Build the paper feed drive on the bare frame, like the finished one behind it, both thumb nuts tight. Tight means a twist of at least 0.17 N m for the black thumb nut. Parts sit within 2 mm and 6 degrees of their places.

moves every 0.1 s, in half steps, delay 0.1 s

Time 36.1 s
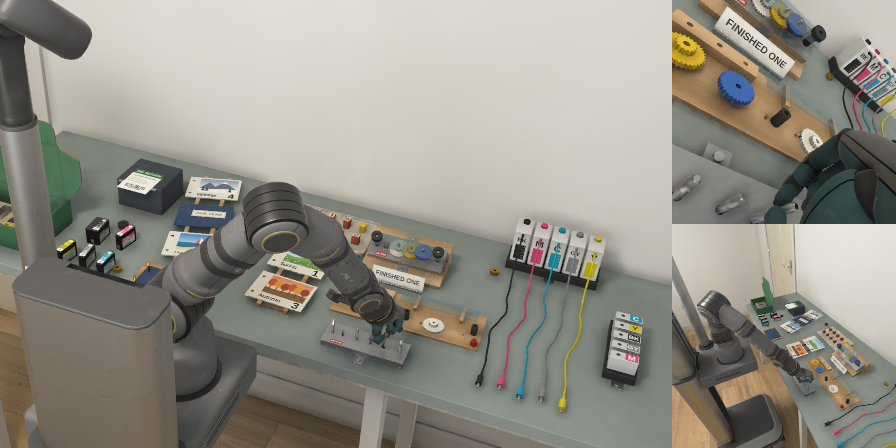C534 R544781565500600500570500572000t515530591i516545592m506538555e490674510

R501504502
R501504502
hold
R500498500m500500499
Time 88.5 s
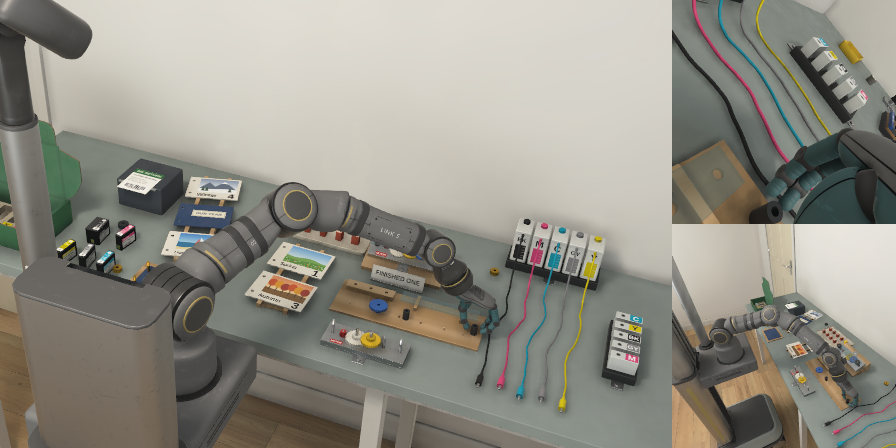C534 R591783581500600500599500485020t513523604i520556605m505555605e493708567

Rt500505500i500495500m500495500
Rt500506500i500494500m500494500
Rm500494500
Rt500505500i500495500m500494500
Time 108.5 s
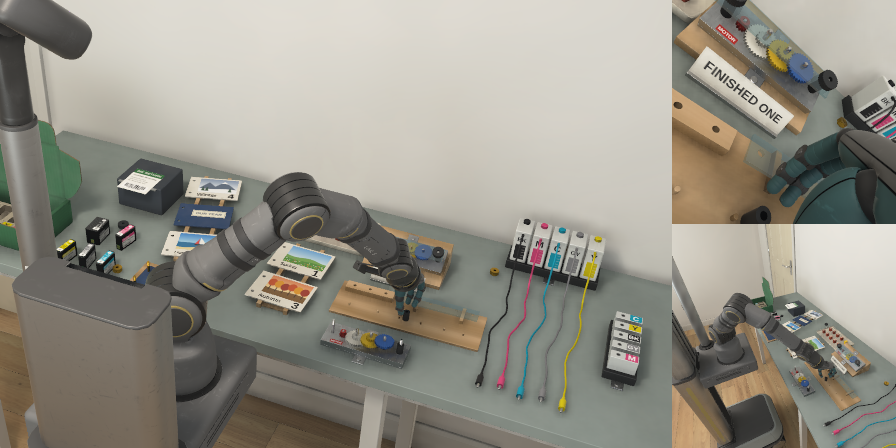C534 R556780590500600500559500580024t513522604i520558605m505559605e498682529

R501520502t500500501i500498500m500498500
Rt500502500i500499500m500499500
Rt500505499i500498500m500498500
Rt500501500i500500501m500501500
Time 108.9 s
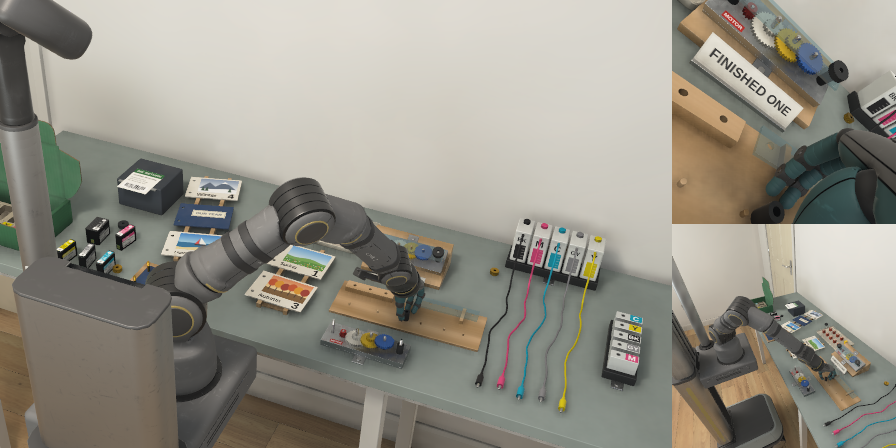C534 R556783590500600499559500580022t513522604i520557605m505558605e500683529

Rt500499500m500499500
Rt500500501i500498500m500498501
Rt500503501i500493500m500496501
Rt500504500m500496500
Rt500505500i500494500m500495500
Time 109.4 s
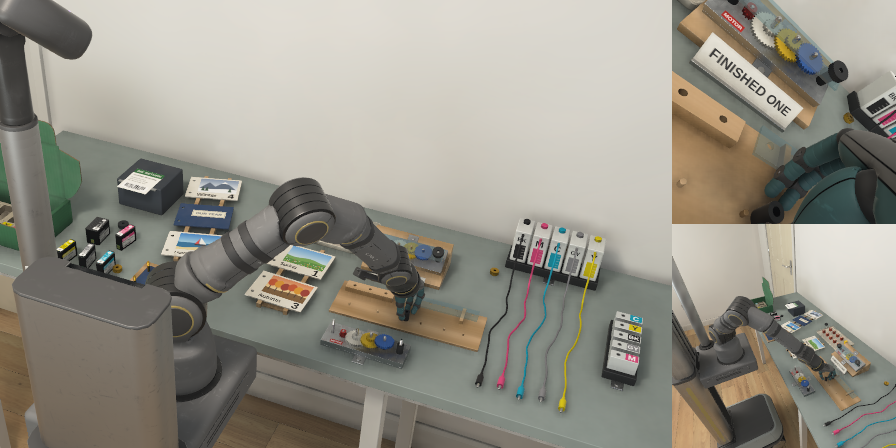C534 R556783590500600500559500580018t513524605i520554606m505556605e500683529

Rt500506500i500493500m500495500
Ri500493499m500495500
Ri500493499m500495500
Rt500503499i499497499m500499499
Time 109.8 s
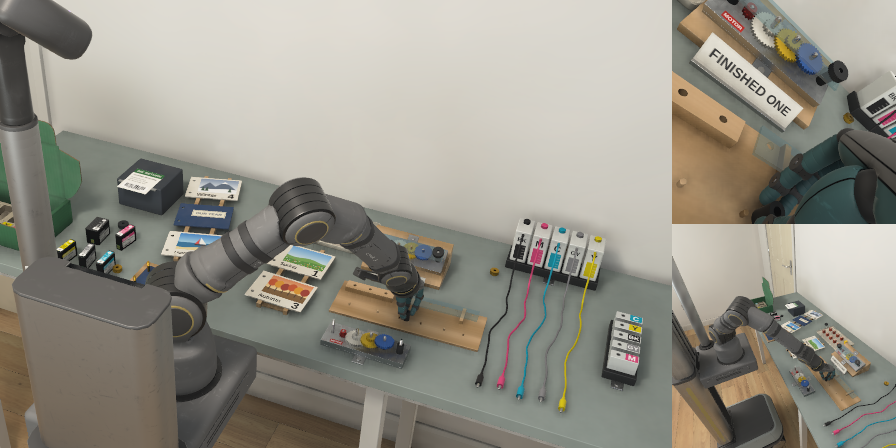C534 R556783590500600500559500580007t513529605i521547606m505550606e500683529

Rt501508497i499497498m500498498
Rt501511496i498496498m500498498
hold
Ri498494498m500496498
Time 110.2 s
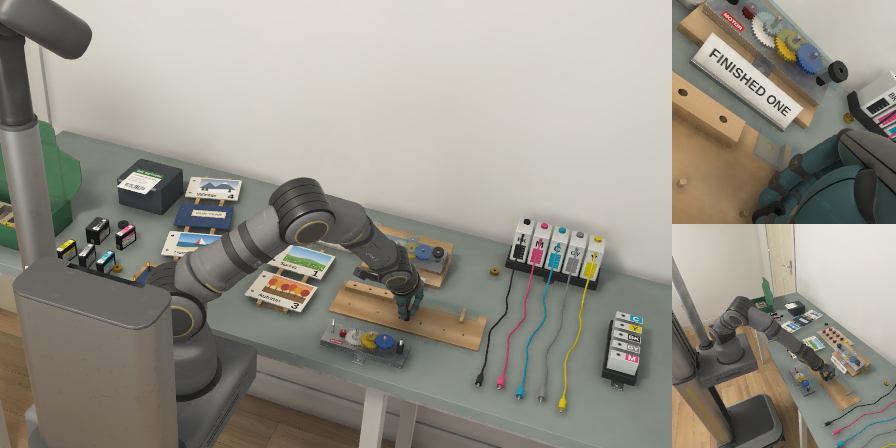C534 R556783590500600500559500580006t513530604i521547606m505550605e500683529

Rm500495498
hold
hold
R493484498500496500500
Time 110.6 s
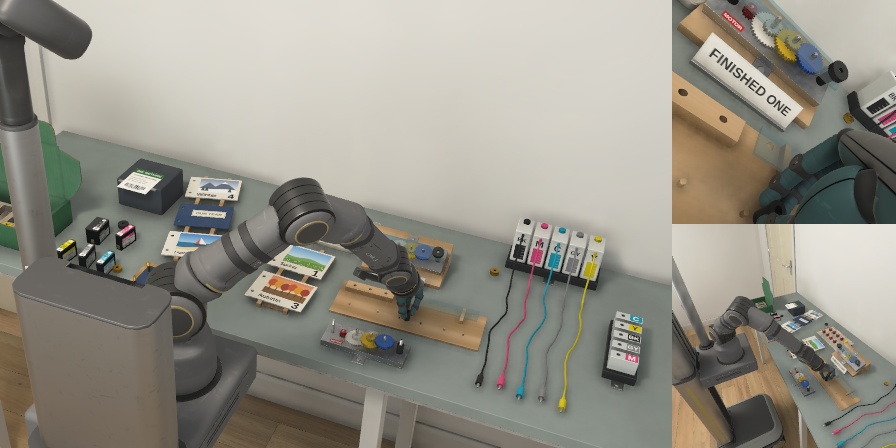C534 R556783590500600500559500580005t512530604i520547606m505550605e500683529

R481466492500492500500
R455456482500480500500
R429456473500470500500
R411460464500462500500
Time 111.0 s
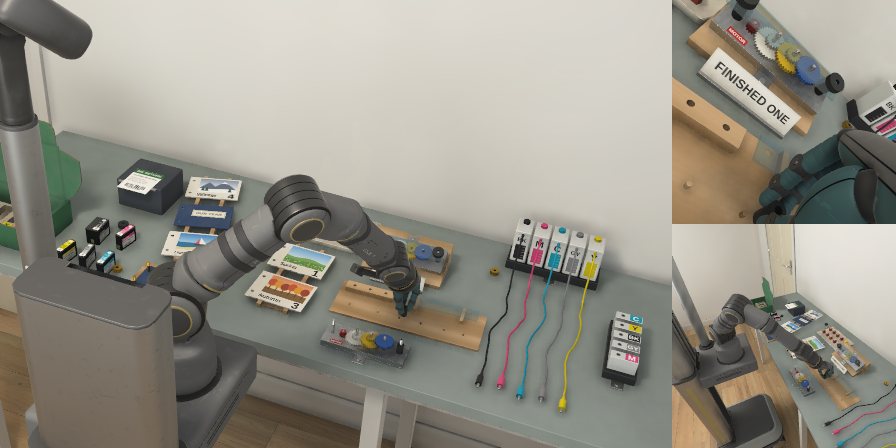C534 R551777588500600500553500585005t512530604i520546606m505550605e496678522

R400462460500458500500
R396466458501456502500
R398468459501456502500
R405474461500458503500
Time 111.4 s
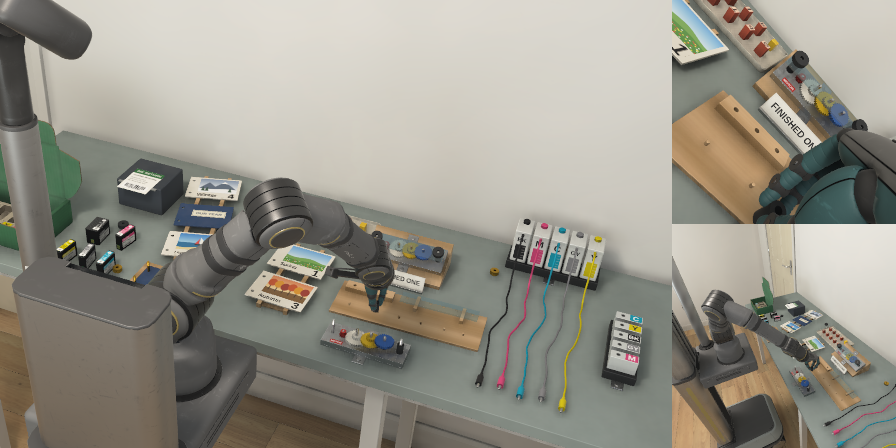C534 R534770581501600500530500595005t512530604i520546606m505550605e488673508

R414482467498464501500
R433498474498472501500
R455512482501480502500
R478514492
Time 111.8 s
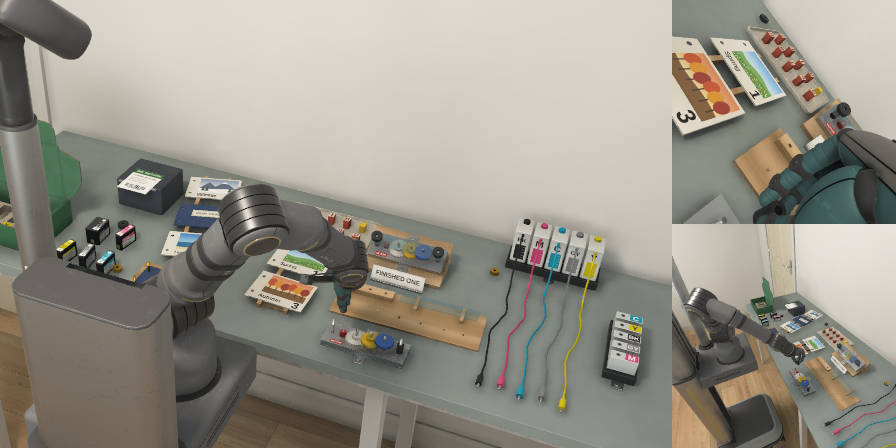C534 R520768575501600500510500600005t512530604i520546606m505550605e482671501

Rt503509497m500496499
R498502501
hold
hold
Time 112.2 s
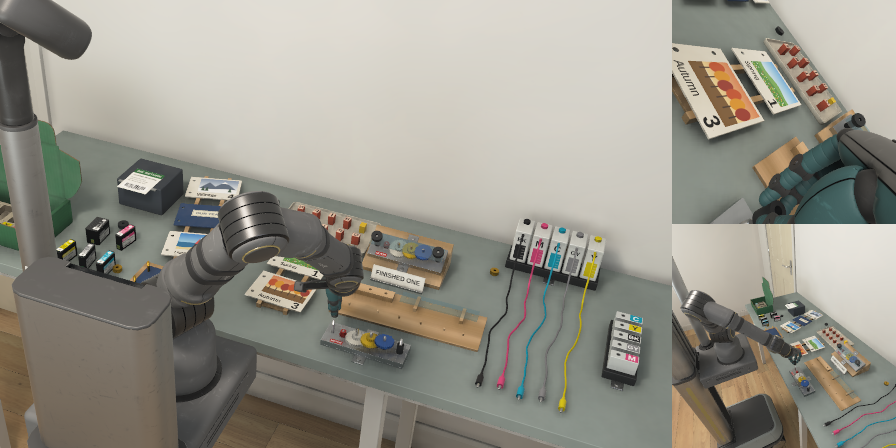C534 R518770574500600501507499600006t513530604i520547606m505550605e483672500

hold
R500504500
R500510500
R498512501
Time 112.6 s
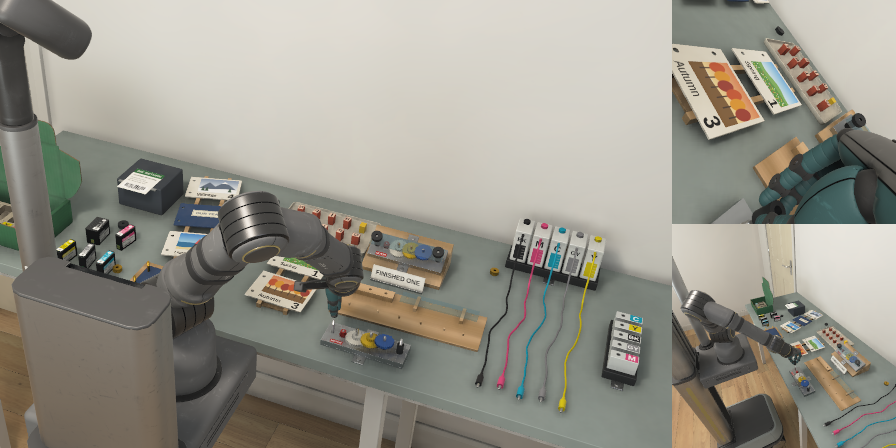C534 R518770574500600501507499600006t513530604i520547606m506550605e483672500

R498512501
R500508500
R501506502
R501504502
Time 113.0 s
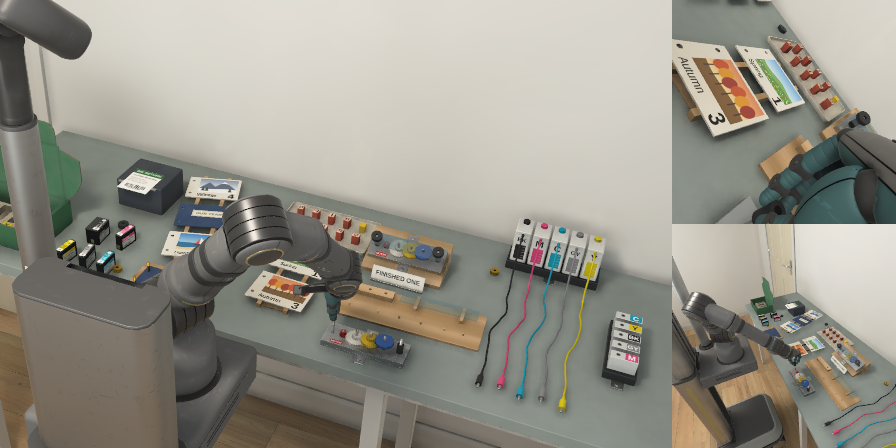C534 R518772574500600501507499600006t513530604i520547606m506550605e485673500

hold
R500502500
R500504500
hold
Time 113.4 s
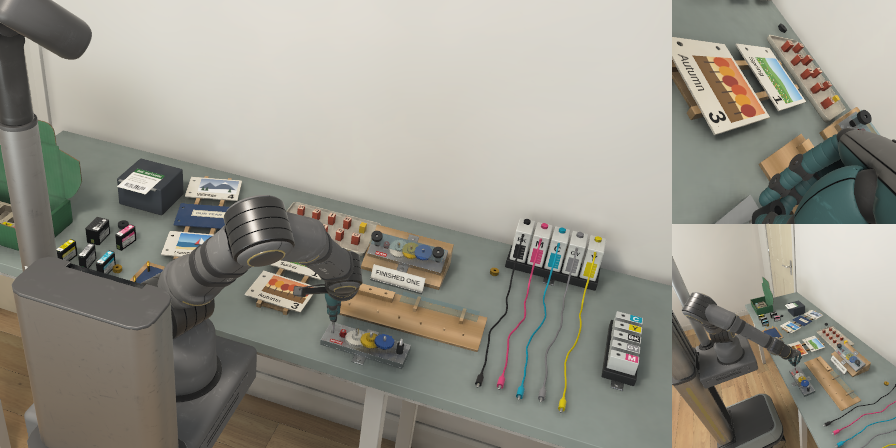C534 R518773574500600501507499600006t513530604i520547606m506550605e485674500

R501504502
R501504502
R501508502
R501510502
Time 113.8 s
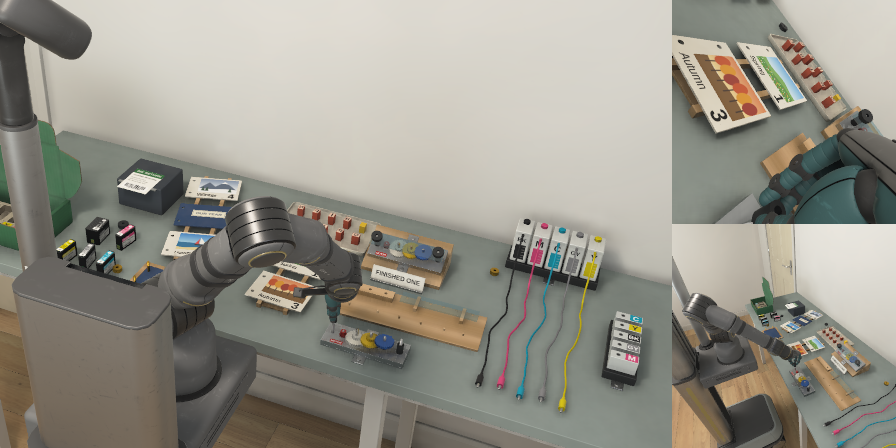C534 R518773574500600501507499600006t513530604i520547606m506550605e485674500

R500512500
R500512500
R498514501
R500514503t501509497i499494498
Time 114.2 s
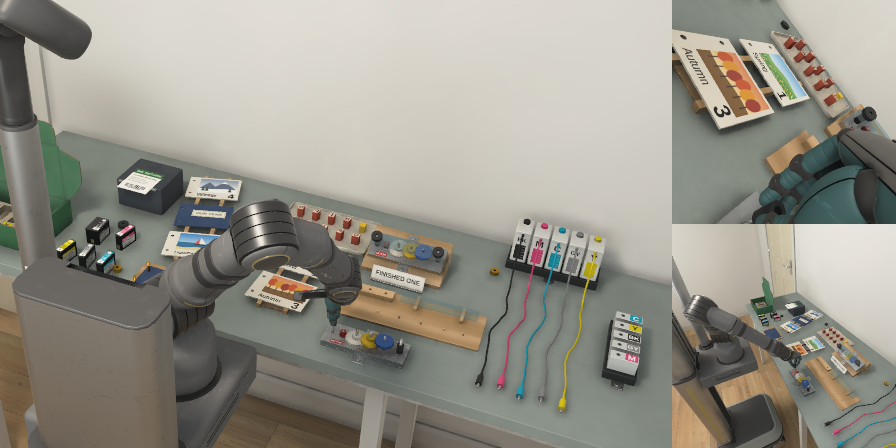C534 R518775574500600501507499600006t513530604i520547606m506549605e487675500

R501496502
hold
R500490500
hold
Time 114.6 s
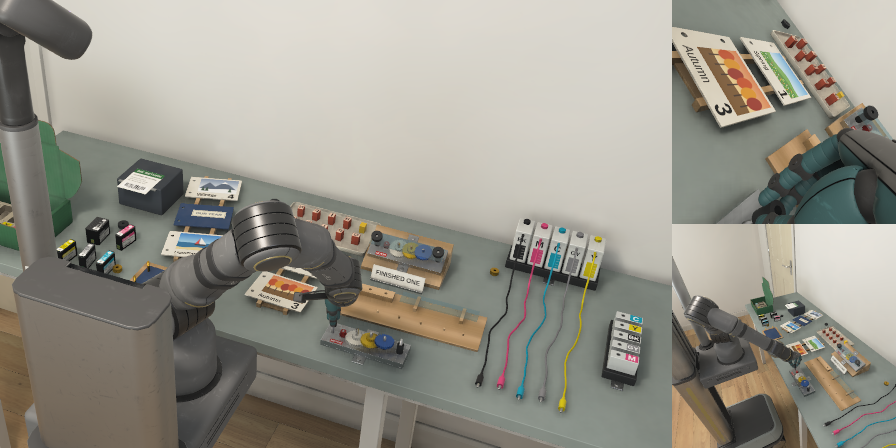C534 R518775574500600501507499600005t513530604i521546606m506550605e487675500

hold
hold
R498502501
R498508501
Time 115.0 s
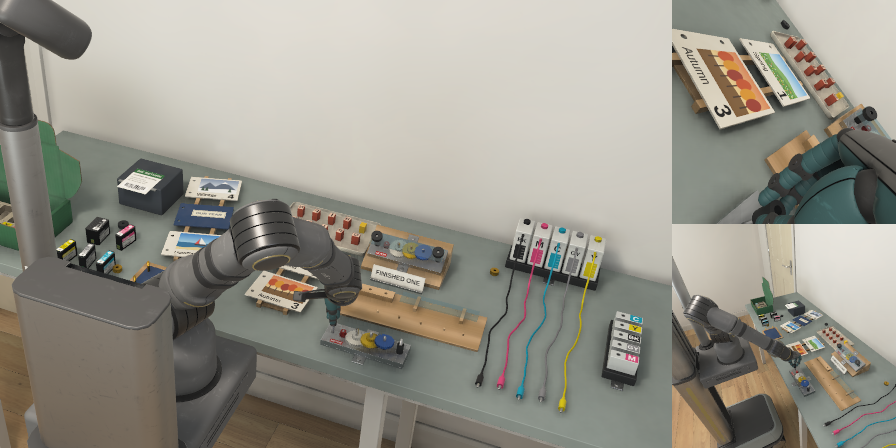C534 R518775574500600501507499600005t513530604i521546606m506550605e487675500

R500512500
R501514502t502508498i499495499
R501514502m499495498
R500514500t502506499i499496499m499496499
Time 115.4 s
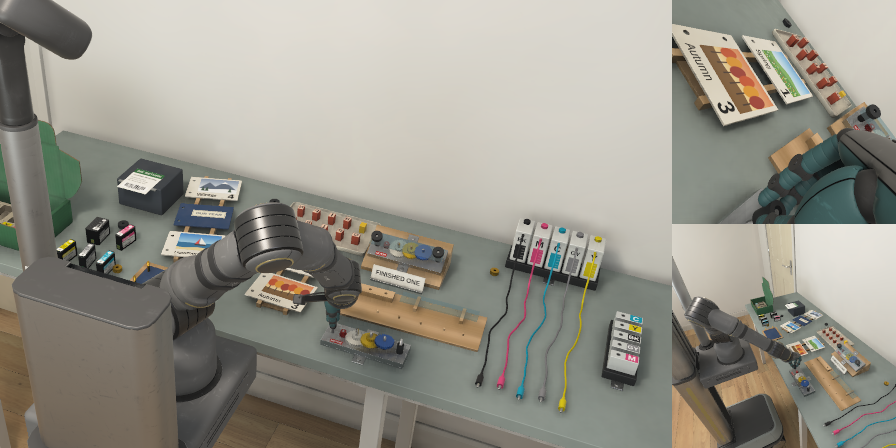C534 R518777574500600501507499600006t513530604i521546606m506550605e488676500

R498512501
R498514501t501507498
R500514500m500497498
R500512500
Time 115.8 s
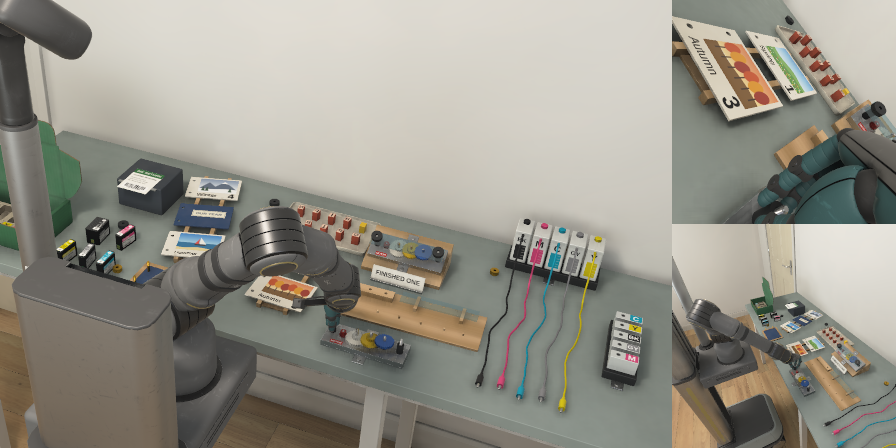C534 R518780574500600501507499600005t513530605i521546606m505549606e491678500

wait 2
Rt501506498
Rt501503499i499498499m500499499
Rt500499500i500501500m500500501
Rm500501500
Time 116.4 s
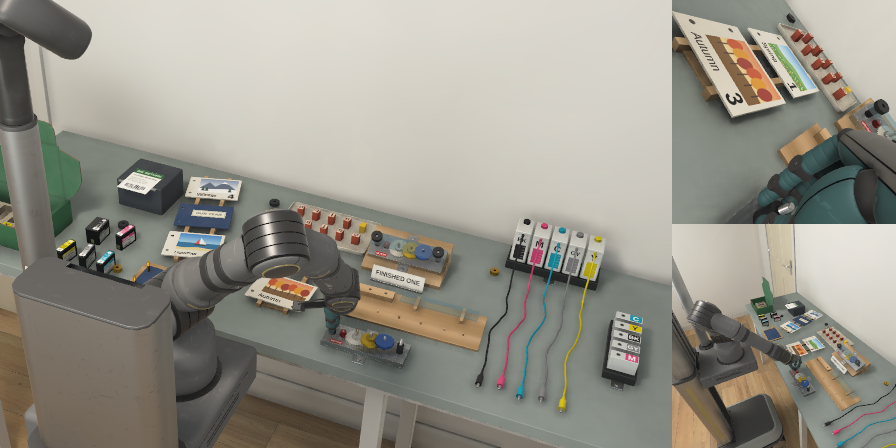C534 R518781574500600501507499600007t513529605i521547606m505550605e491678500

Rt500498500i500502500m500502500
R501500502t500498500i500502500m500502499
Rt500497500i500504500m500504500
Rt500494500i499510499m500508500
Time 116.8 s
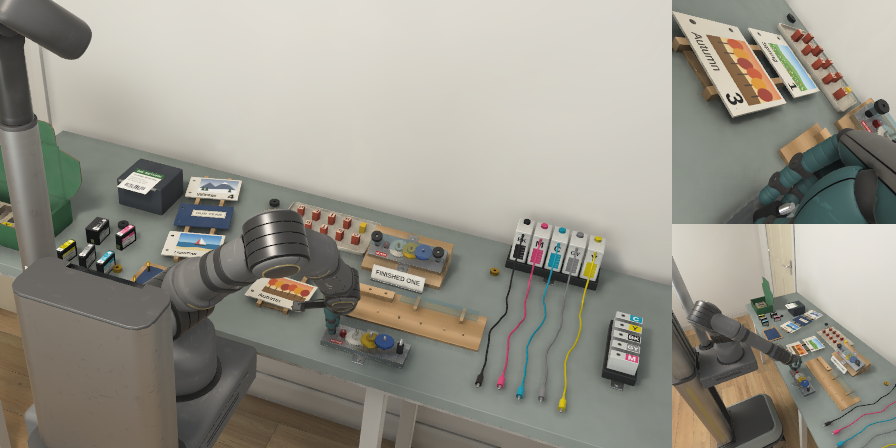C534 R518781574500600501507499600011t513527605i521549606m505552605e491679500

Ri499508499m500505500
Rm501502500
Ri500502500
R500490500t500496500i500504500m501503500
